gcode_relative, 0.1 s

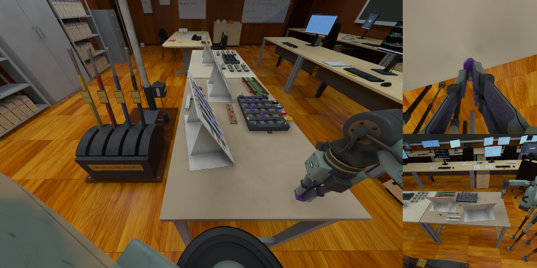R 525 -163 116, 0 0 -100, 15 -99 0, 9. Base. Camera 230 37 515, 65 32 -68, 44 -90 0

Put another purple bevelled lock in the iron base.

G91 G1 X0.0 Y0.0 Z0.0 A0.0 B0.0 C0.0 S0.1
M100 (base) 12.8 -17.0 -0.6
